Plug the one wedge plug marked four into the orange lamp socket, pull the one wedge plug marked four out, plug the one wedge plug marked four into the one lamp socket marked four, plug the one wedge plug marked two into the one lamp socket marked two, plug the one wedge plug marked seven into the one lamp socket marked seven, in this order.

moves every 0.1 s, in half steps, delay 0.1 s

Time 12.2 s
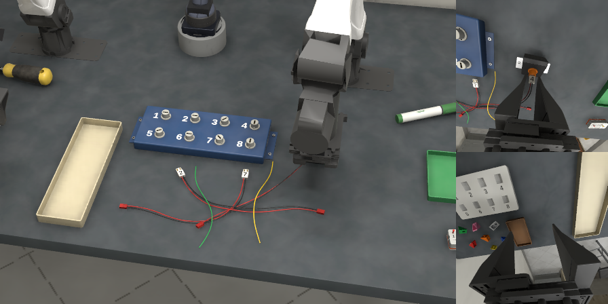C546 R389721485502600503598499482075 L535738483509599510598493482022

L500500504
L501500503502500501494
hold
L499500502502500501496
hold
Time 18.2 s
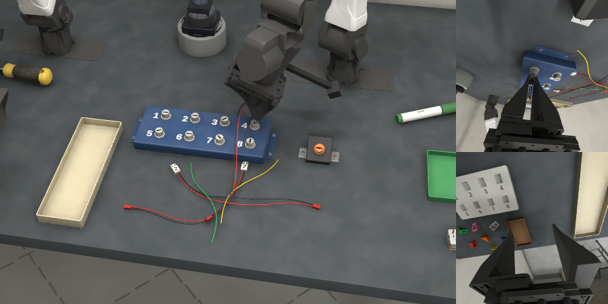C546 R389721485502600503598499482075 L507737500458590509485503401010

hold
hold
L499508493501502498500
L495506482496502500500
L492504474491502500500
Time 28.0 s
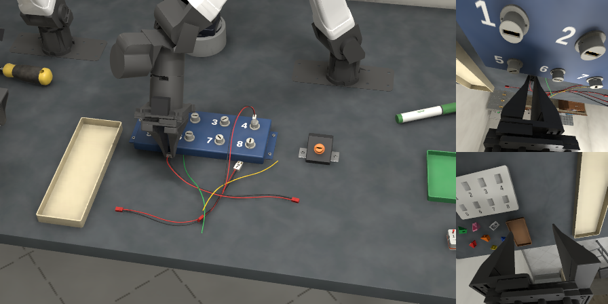C546 R389721485502600503598499482075 L466742482493582443599498485011

L499492502495504502500
hold
hold
L499500506497502501509
L501508512499500502500
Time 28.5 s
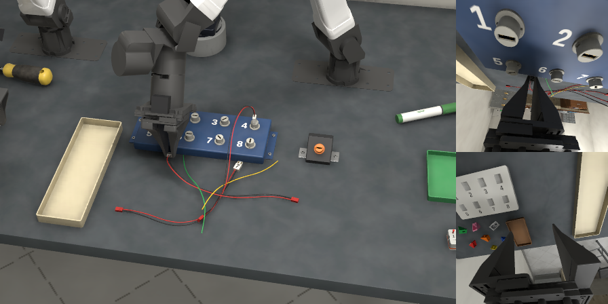C546 R389721485502600503598499482075 L467742483493581442599498484011

L507512523502502501500
L513512534506504496500
L519510541510506492509
L524510548514506489500
L527510552514506489509
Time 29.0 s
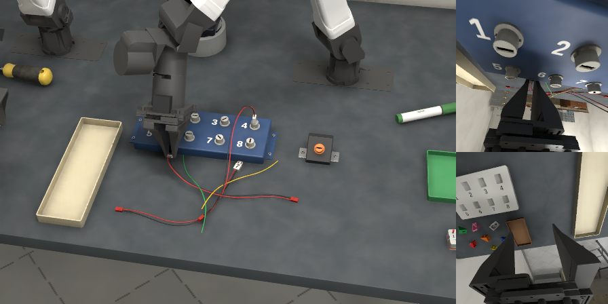C546 R389721485502600503598499482075 L467743484492581442599499485011

L528512554519508487509
L529516553534508482500
L528518554551508479500
L526520554561506477500
L526520554563506478509
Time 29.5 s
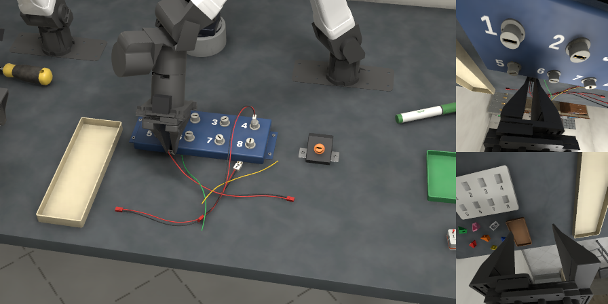C546 R389721485502600503598499482075 L467742485495589454599498484011

L528518554563504478500
L528514554563504478500
L526510554562504480500
L526508554562504480500
L526504554562502480500
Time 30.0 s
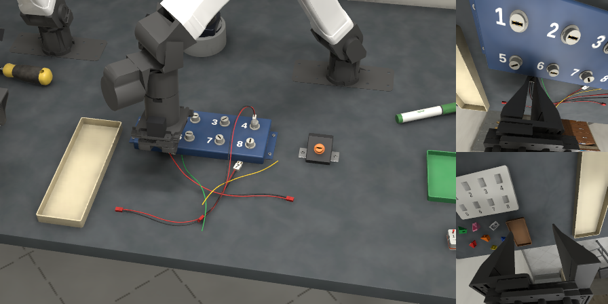C546 R389721485502600503598499482075 L468743486501599485598496483011

L525502553560502479500
L525500553548502482500
L524500550
L519500541522502490500
L516502529517502492500
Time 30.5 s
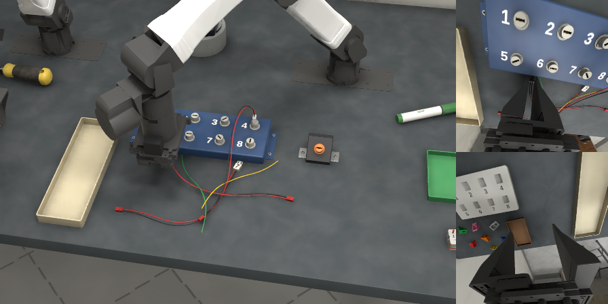C546 R389721485502600503598499482075 L468743486505600501598496482011

L511502509511500494500
L506500492504500495500
L502494490
L504492491503500497500
L505494494
hold
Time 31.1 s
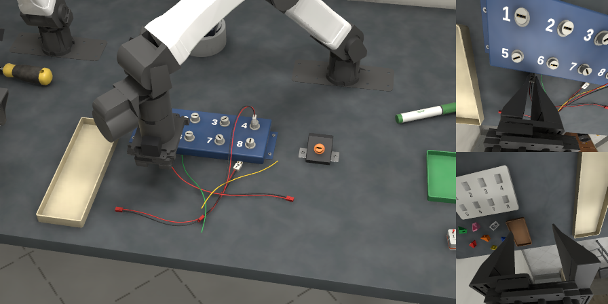C546 R389721485502600503598499482075 L468742484506600501598494483011

hold
hold
hold
L500474504488502503492
L499446513473502507500
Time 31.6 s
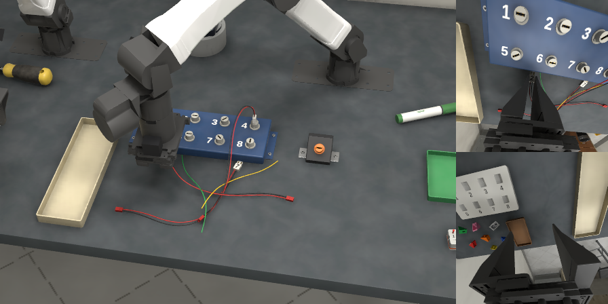C546 R389721485502600503598499482075 L468741484506600501598494483011

L508428526454500514500
L513426543443500520500
L529444568445502519500
L545468586456500515500
L549496581465498510500
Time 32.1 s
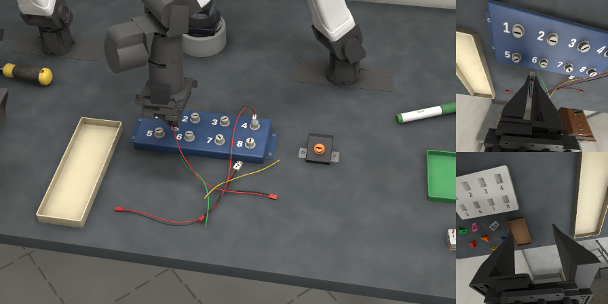C546 R389721485502600503598499482075 L471729494495593465598498482010

L543512565467498509500
L526516540473498507500
L515512520480500506500
L504506506
hold
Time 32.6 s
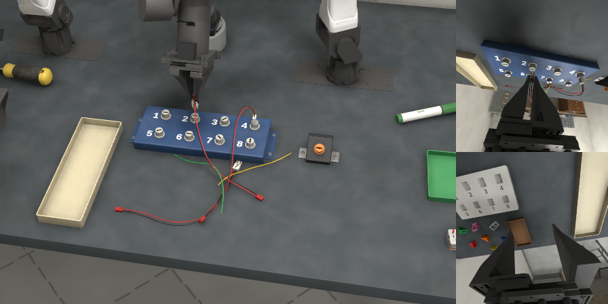C546 R389721485502600503598499482075 L478732506491584446599499483010

hold
hold
L497500497497498503500
L496502494496498500500
L498508495496498498500
L499512497497498497500
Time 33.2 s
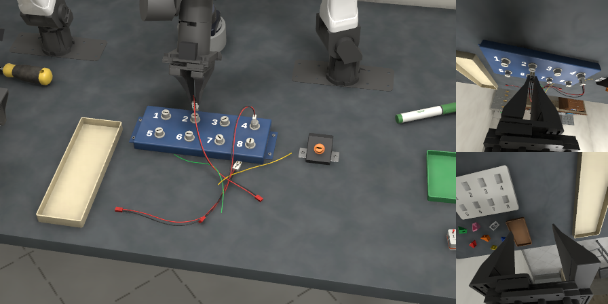C546 R389721485502600503598499482075 L478732505491583445599499483010

L500516500500500496500
L501518503501500494500
L501516503
hold
hold
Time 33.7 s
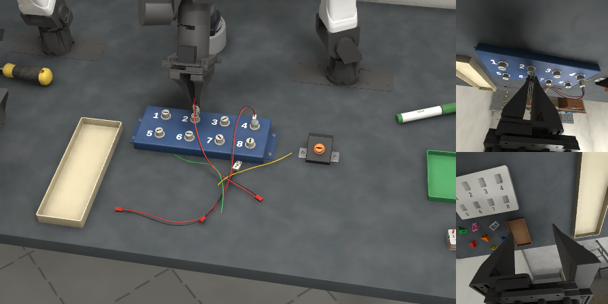C546 R389721485502600503598499482075 L478734505494583445598496483010

L502500501501498503500
L504490500500496504500
L502488501501498507500
L499488502503500508500
L497492501
L497496497
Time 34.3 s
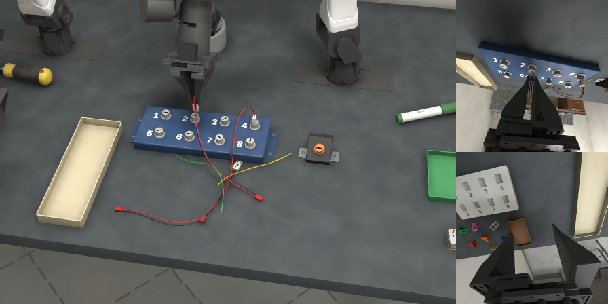C546 R389721485502600503598499482075 L478733505492584446599499484010

hold
hold
hold
L497502497497500501500
L498506495496500498500
L501510494497500497500
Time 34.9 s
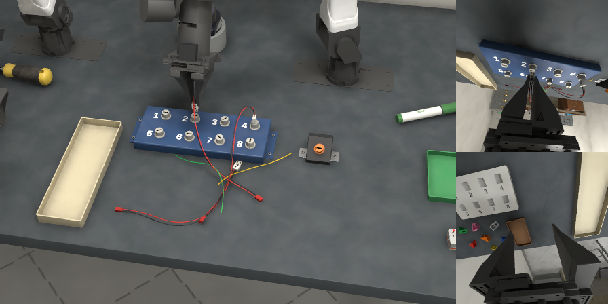C546 R389721485502600503598499482075 L477733505491583445599500484010

L502514496500500496500
L503516499501500494500
L504516500501500494500
L504514502
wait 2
L501496503500500500500
L499482508500502504500
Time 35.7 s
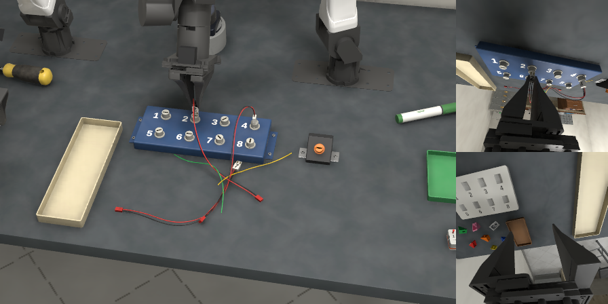C546 R389721485502600503598499482075 L478734505493583445599498484010

L501482503
L502488496498500505500
hold
L501494498
hold
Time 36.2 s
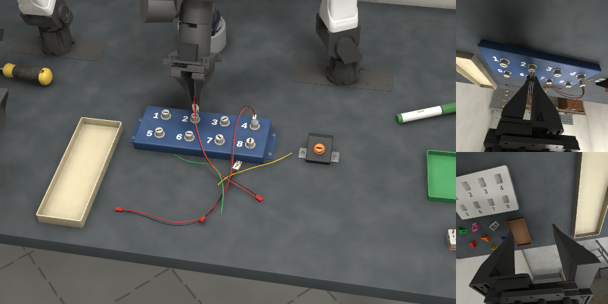C546 R389721485502600503598499482075 L478733505491583445599500484010

hold
L501502498
L499506497498500499500
L499508497499500497500
L502512496
L501514498500500496500
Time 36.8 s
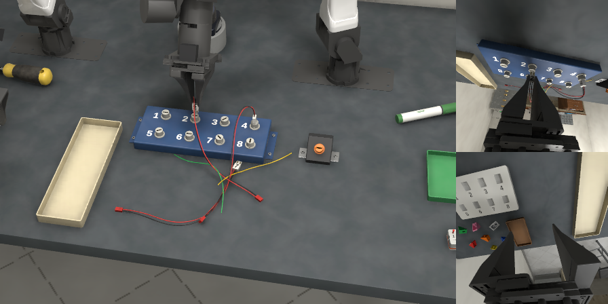C546 R389721485502600503598499482075 L478733505492583445599499484010

L503514499501500494500
L502514501
L503512499
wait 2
L499496506500500500500
L498480510500500504500
L495476502499500506500
L491476491497500507500
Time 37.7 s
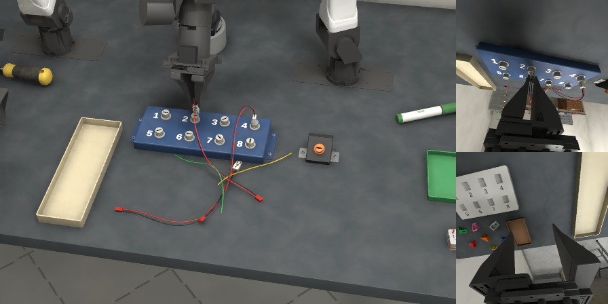C546 R389721485502600503598499482075 L478734506493583445599498484010

L493492492498500504500
L500504496498500499500
L502506496
hold
hold
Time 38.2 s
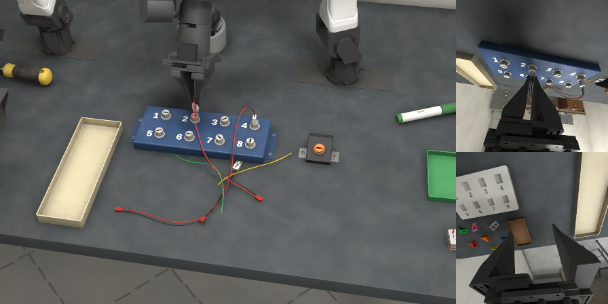C546 R389721485502600503598499482075 L478733505492583445599499484010

hold
L499502493496498500500
L494496489492498503500
L495500487
L498508490496498498500
L502514496500500496500
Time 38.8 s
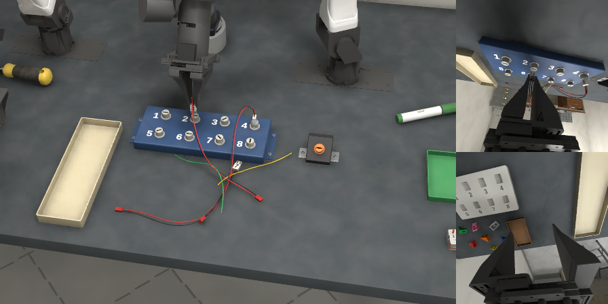C546 R389721485502600503598499482075 L477733504491581442599500485010

L503516499501500494500
L503512499
L503510497
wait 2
L516526509506500492500
L530544522513502486500
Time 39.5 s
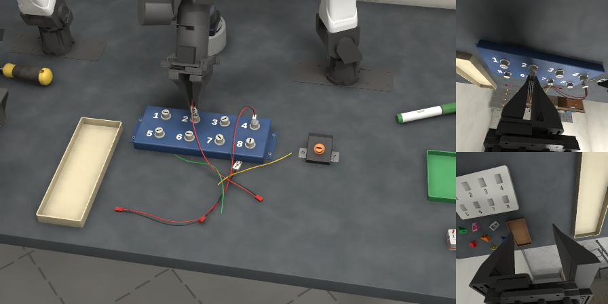C546 R389721485502600503598499482075 L477734504493582443599498484010

L551564534520502476500
L572584545526502466500
L594598560535502456500
L611608570541502448500
L614604573542504446500
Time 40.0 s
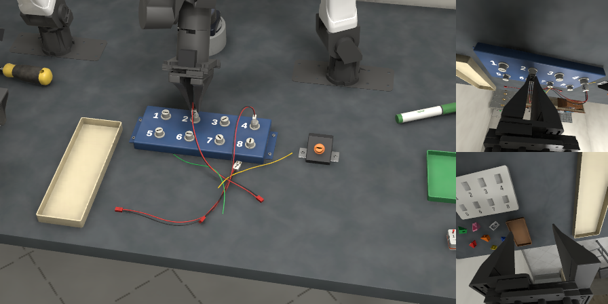C546 R389721485502600503598499482075 L478737505493583444599497484010

L607598570540504450500
L586582556531502459500
L562562543525502469500
L541546527516500479500
L521528516509500489500
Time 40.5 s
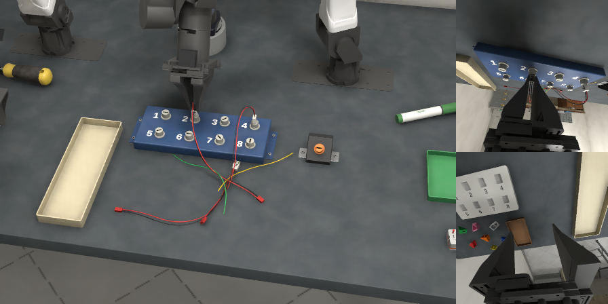C546 R389721485502600503598499482075 L477736505492582444599499484010

L506512505504500495500
L494496499501500503500
L482482492496498509500
L472468485491498516500
L471466482
L474468484
L483482494496500509500
L494496499500500504500
L496498500501500503500
hold
hold
L496498500501500503516
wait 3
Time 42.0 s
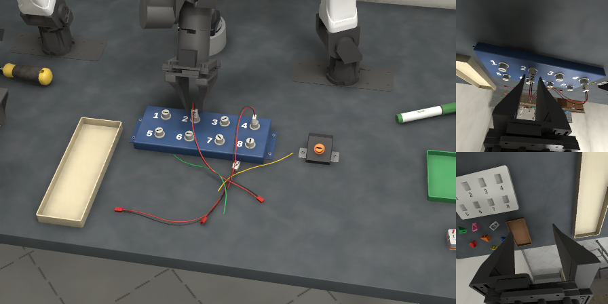C546 R389721485502600503598499482075 L477736504492582443599499485026

L497484501501500503494
L499460502
L504436491503502503500
L510422472
L523436449508502501500
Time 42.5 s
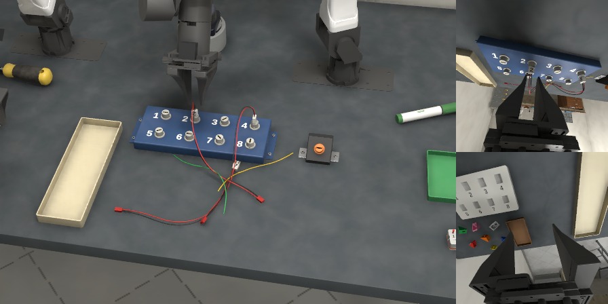C546 R389721485502600503598499482075 L479728502492582444599499484020

L534468430519502493500
L541498418525504487500
L540516415529506489500
L539534423532508488500
L535552432539510487500
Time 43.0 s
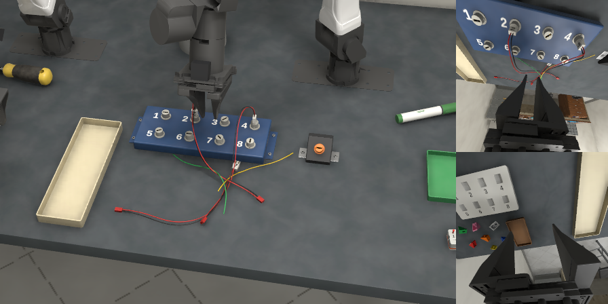C546 R389721485502600503598499482075 L488727485496592461598496481020

L526568452547512484500
L515580476554512483500
L515572491546510486500
L525548494
L532520492509504500500
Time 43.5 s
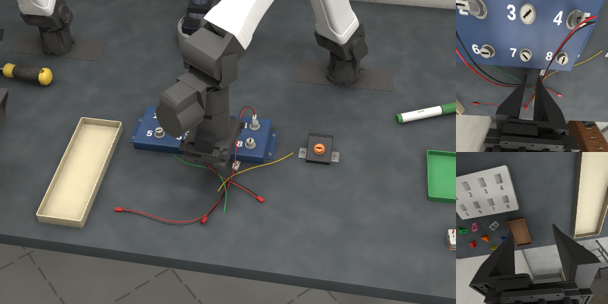C546 R389721485502600503598499482075 L492743479504600493596494471020

L528506491
L522502495
L512496499
hold
L502494501499500502500
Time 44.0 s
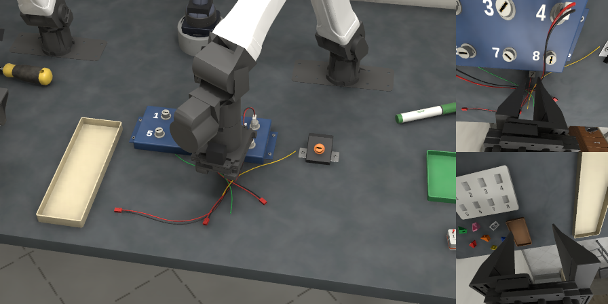C546 R389721485502600503598499482075 L496744477504600495595494471020

hold
hold
hold
L504508502501492498500
L506522505502486496500
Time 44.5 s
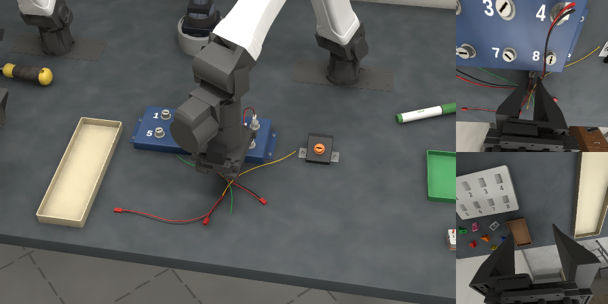C546 R389721485502600503598499482075 L496744477505600495596494472020

L506528505503484497500
L505526502503488497500
L506524501
L505520502
L507520503
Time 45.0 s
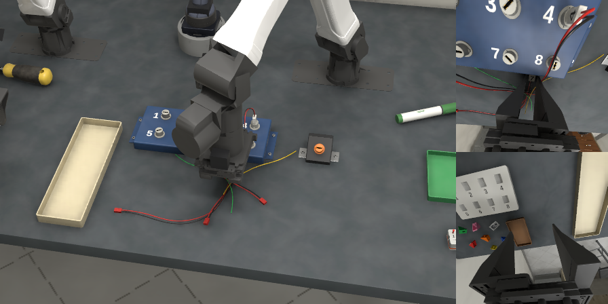C546 R389721485502600503598499482075 L496747478505600495597494478020

L507522503502498496480
hold
hold
hold
L510522502502498495500
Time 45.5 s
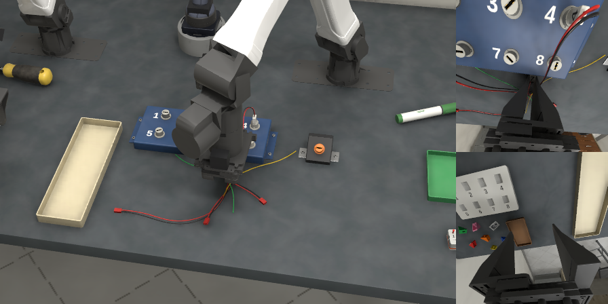C546 R389721485502600503598499482075 L496747478505600495597494478010

hold
hold
hold
L502502501489498500509
L492482499475500506500
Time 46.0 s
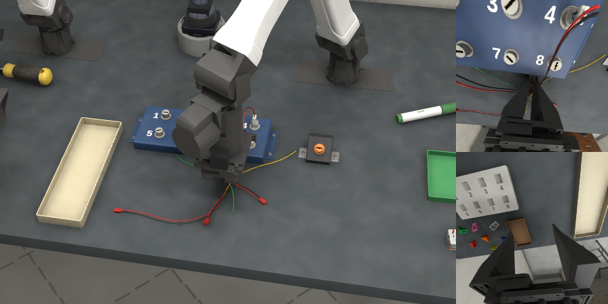C546 R389721485502600503598499482075 L496747478504600494597494478010

L485470495460498511500
L474464490450496515509
L467466492444494517500
L468474494446494517500
L478486501454494514500
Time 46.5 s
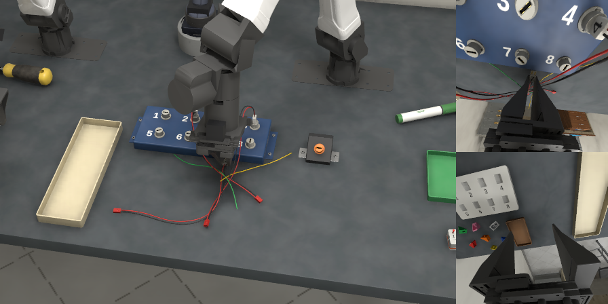C546 R389721485502600503598499482075 L490741476497591458598496483011

L488494508464496512500
L494498508474496508500
L498496505482498505500
hold
L499494502
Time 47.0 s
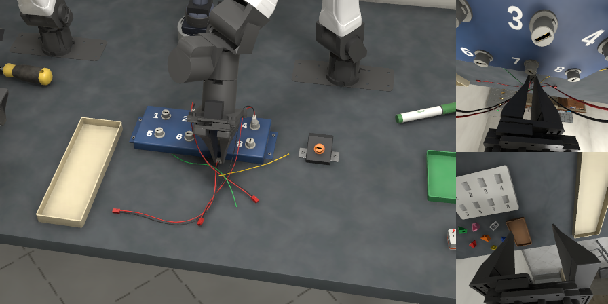C546 R389721485502600503598499482075 L489741477494581442599497485011

hold
hold
hold
hold
L501508507499498502509
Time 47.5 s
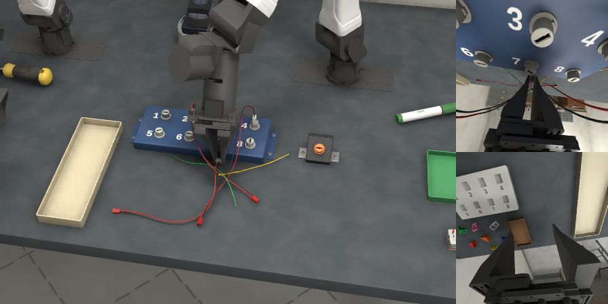C546 R389721485502600503598499482075 L489741478494581442599497485011

L503520512501498498500
L503520512
L502516510
L511516520503502497509
L521516536510504493500
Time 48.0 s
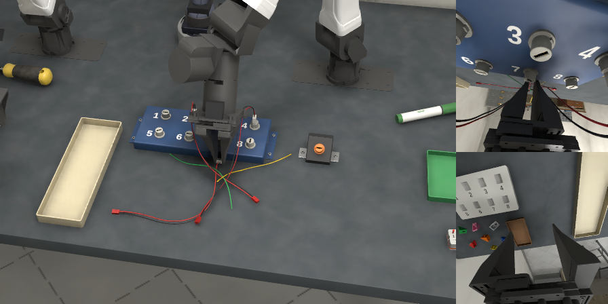C546 R389721485502600503598499482075 L489744479494581442599497485011

L525512542513504491500
L527512547514504489509
L530514551516504488509
L532516551519506487500
L532520551534506482509
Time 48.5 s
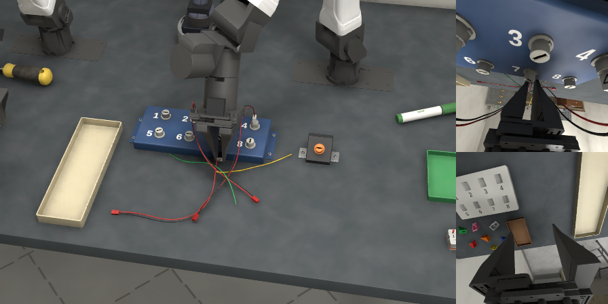C546 R389721485502600503598499482075 L489743480493581442599498485011

L531522553551506479500
L529520553563504478500
L530520555565504477500
L530516555564504479500
L530512555563504478500
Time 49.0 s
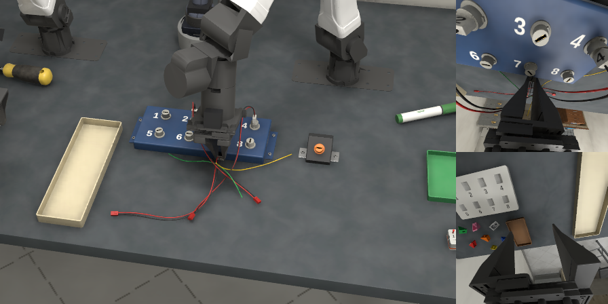C546 R389721485502600503598499482075 L490743481498594466599496484011

L527508556564502479500
L527506556564502480500
L527502556564502480500
L526500554561502481500
L525498553549500483500
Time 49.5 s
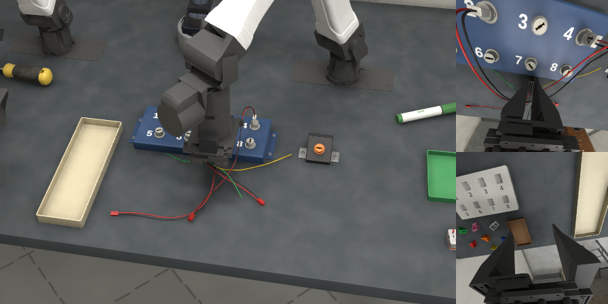C546 R389721485502600503598499482075 L490743482505600497598495482011

L524498550
L521498540524502491500
L517500530519502493500
L509500513511500494500
L502498495504500495500
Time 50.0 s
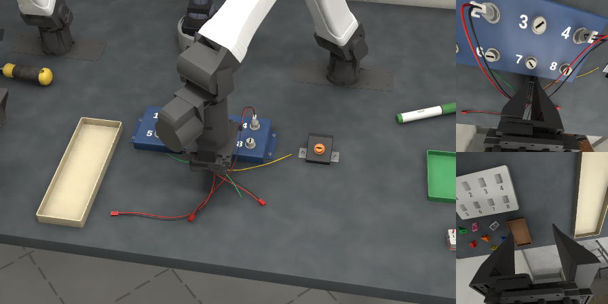C546 R389721485502600503598499482075 L491744482506600502598494482011

L500494489502500496500
L502492490
L505494494
L504498495
hold
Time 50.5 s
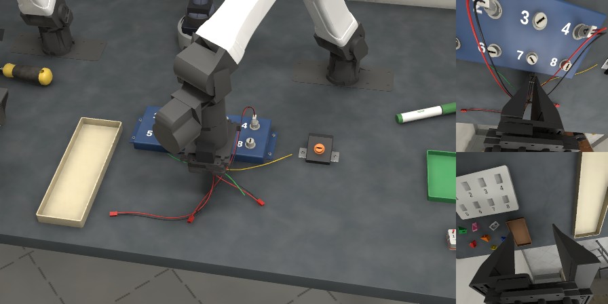C546 R389721485502600503598499482075 L490742480507600502598493483011

hold
L499484502494512504492
L495466506484524510500
L496450505477534516500
L495446506471540520500
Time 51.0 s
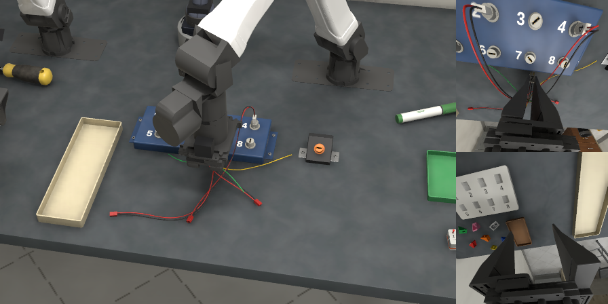C546 R389721485502600503598499482075 L490738481502600494596496472010

L494456508470544524500
L495468515471544524500
L497480525472544523500
L500488535472544523500
L503494543470544522500
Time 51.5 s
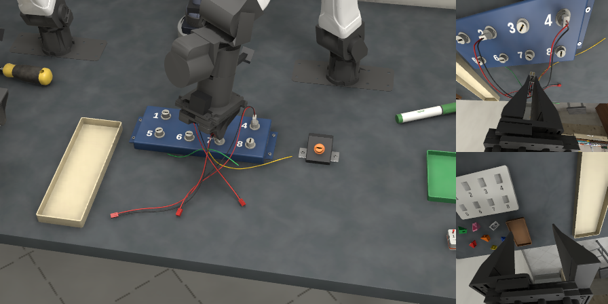C546 R389721485502600503598499482075 L489732485479594474581502441010

L503500541470544522500
L503504532474538519500
L502508521480532515500
L503508508486522511500
L504506502490514508500
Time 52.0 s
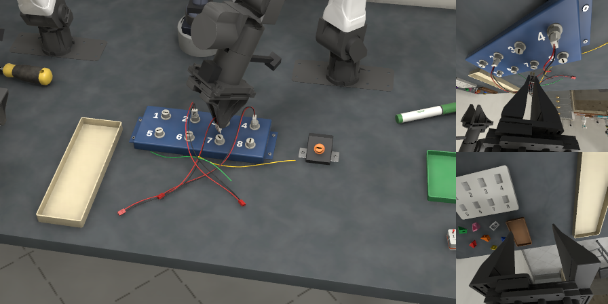C546 R389721485502600503598499482075 L490733490460585465562498422010

L502502501
hold
hold
hold
hold
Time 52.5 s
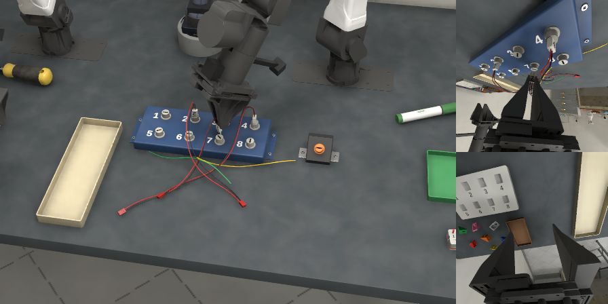C546 R389721485502600503598499482075 L490733491458583465560497420010

hold
hold
hold
hold
L498500495497500501500
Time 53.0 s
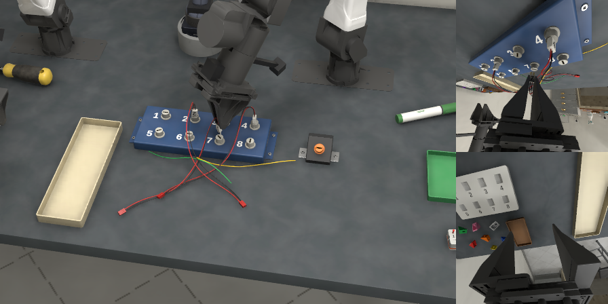C546 R389721485502600503598499482075 L490733491458583465560497420010

L496504489497498501500
L498508490498498499500
L498512495
L503514499502500496500
L504516500502500495500
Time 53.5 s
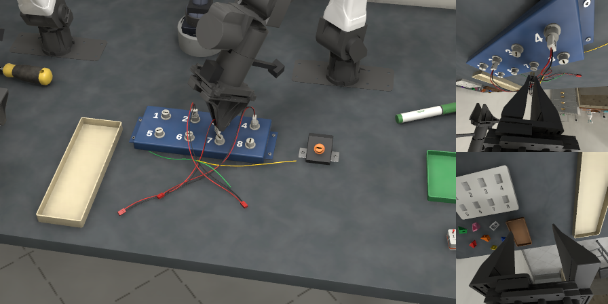C546 R389721485502600503598499482075 L489734490458583464561497421010

L504516502
hold
L501508498501500498500
hold
L501508498501500498500
L501508498
